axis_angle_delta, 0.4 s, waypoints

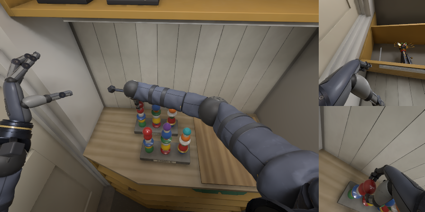R 674 -51 220, 0 1 -100, 92 -38 0, 40, tips 14 19 124, 24 74 125, 6 74 125, -10 42 57, -22 42 51. L 516 182 554, 72 -69 -3, -41 -39 -82, 96, tips 15 12 123, 21 -106 124, 4 -106 125, -13 -107 122, -28 -104 102. Camera 126 -20 788, 66 -17 -73, -25 -97 0

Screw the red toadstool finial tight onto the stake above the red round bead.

right position: 0.0 0.0 -0.1; rotation: -0.02 0.00 -1.00 27.1; gripper: 2.5; thumb: 0.2 1.2 -0.2; index: -0.1 -0.6 -0.1; middle: 0.0 -0.3 0.0; ring: 0.1 0.0 0.1; little: 0.1 -0.1 0.0
left position: 0.1 0.1 0.0; rotation: -0.02 0.05 1.00 0.7
